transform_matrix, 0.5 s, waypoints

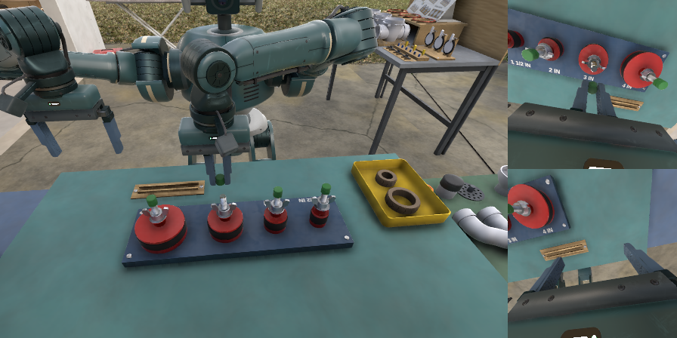R 387 -290 171, 1 0 -100, -1 -100 0, 110. L 469 -28 142, -1 0 -100, 0 -100 0, 16. Base. Camera 837 -4 473, -76 8 -65, 10 99 1
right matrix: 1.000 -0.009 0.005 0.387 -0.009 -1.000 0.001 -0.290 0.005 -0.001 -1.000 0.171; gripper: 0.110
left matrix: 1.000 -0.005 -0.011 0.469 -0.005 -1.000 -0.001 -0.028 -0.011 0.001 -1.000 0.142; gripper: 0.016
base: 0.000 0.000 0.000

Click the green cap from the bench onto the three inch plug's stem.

right matrix: 1.000 -0.017 0.001 0.387 -0.017 -1.000 -0.001 -0.290 0.001 0.001 -1.000 0.171
left matrix: 1.000 -0.020 -0.005 0.497 -0.020 -1.000 0.002 -0.024 -0.005 -0.002 -1.000 0.141; gripper: 0.000
base: 0.001 0.000 0.000
